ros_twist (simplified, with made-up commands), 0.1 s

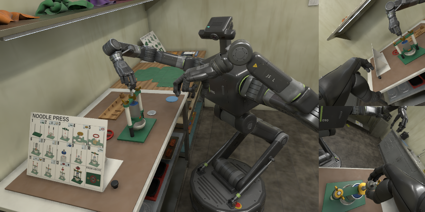R 513 -209 288, 0 0 -100, -16 99 0, 23, tips 15 28 124, 24 65 125, 6 66 125, -10 40 64, -21 39 57. L 440 235 384, 22 -20 -96, -71 64 -30, 66, tips 15 -6 124, 24 -87 125, 7 -88 125, -10 -41 66, -21 -39 60. Base. Camera 830 823 736, -36 -80 -48, -88 46 -10

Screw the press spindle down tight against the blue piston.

right_twist: {linear: {x: -0.007, y: 0.003, z: -0.001}, angular: {x: 0.00, y: 0.02, z: -1.98}}
right_gripper: {position: 0.008}
right_thumb: {thumb_x: 0.000, thumb_y: 0.000, thumb_z: 0.000}
right_index: {index_x: 0.000, index_y: 0.000, index_z: 0.000}
right_middle: {middle_x: 0.000, middle_y: 0.000, middle_z: 0.000}
right_ring: {ring_x: 0.001, ring_y: -0.004, ring_z: -0.013}
right_little: {little_x: 0.005, little_y: 0.011, little_z: -0.022}
left_twist: {linear: {x: 0.000, y: 0.000, z: 0.000}, angular: {x: 0.00, y: 0.00, z: 0.00}}
left_gripper: {position: 0.066}
left_thumb: {thumb_x: 0.000, thumb_y: 0.000, thumb_z: 0.000}
left_index: {index_x: 0.000, index_y: 0.000, index_z: 0.000}
left_middle: {middle_x: 0.000, middle_y: 0.000, middle_z: 0.000}
left_ring: {ring_x: 0.000, ring_y: 0.000, ring_z: 0.000}
left_little: {little_x: 0.000, little_y: 0.000, little_z: 0.000}
cmd_vel: {linear: {x: 0.000, y: 0.000}, angular: {z: 0.00}}
